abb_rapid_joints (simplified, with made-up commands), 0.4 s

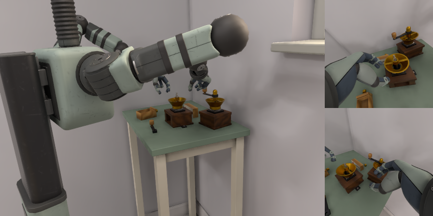R joints 115 50 69 122 36 16 -5, 504 -64 204, 2 64 -76, 100 -3 -1, 25, tips 13 21 104, 20 58 105, 5 58 105, -8 34 55. L joints 139 43 27 120 16 11 -12, 519 163 159, 4 -45 -89, -100 -5 -2, 38, tips 12 -14 104, 19 -65 105, 5 -65 105, -8 -34 55. Torso joints 760. Base. Camera -209 -808 429, 57 77 -28, 79 -61 -7
T_ROB_R: MoveAbsJ [115.3,49.8,69.1,122.2,36.3,15.6,-4.5], v10, fine, tool0;
T_ROB_R: g_MoveTo 24.7;
T_ROB_R: Set_thumb [12.6,20.7,103.9];
T_ROB_R: Set_index [20.4,58.2,105.3];
T_ROB_R: Set_middle [5.3,57.9,105.3];
T_ROB_R: Set_ring [-8.2,33.9,55.3];
T_ROB_L: MoveAbsJ [139.4,42.9,26.6,120.0,16.4,10.7,-12.1], v10, fine, tool0;
T_ROB_L: g_MoveTo 37.9;
T_ROB_L: Set_thumb [12.2,-14.1,104.4];
T_ROB_L: Set_index [19.4,-64.6,105.3];
T_ROB_L: Set_middle [4.9,-64.6,105.3];
T_ROB_L: Set_ring [-8.4,-33.7,55.1];
Set_torso [759.6];
Set_base [0.0,0.0,0.0];

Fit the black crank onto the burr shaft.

T_ROB_R: MoveAbsJ [115.3,49.9,69.1,122.2,36.2,15.5,-4.6], v10, fine, tool0;
T_ROB_R: g_MoveTo 24.8;
T_ROB_R: Set_thumb [12.7,20.6,104.0];
T_ROB_R: Set_index [20.3,58.1,105.3];
T_ROB_R: Set_middle [5.2,57.5,105.4];
T_ROB_R: Set_ring [-8.2,33.4,55.1];
T_ROB_L: MoveAbsJ [139.9,37.7,27.9,129.3,29.7,27.2,13.5], v100, fine, tool0;
T_ROB_L: g_MoveTo 38.4;
T_ROB_L: Set_thumb [12.4,-13.5,104.4];
T_ROB_L: Set_index [19.4,-64.7,105.3];
T_ROB_L: Set_middle [4.9,-65.3,105.1];
T_ROB_L: Set_ring [-8.4,-33.7,55.2];
Set_base [0.0,0.1,0.0];
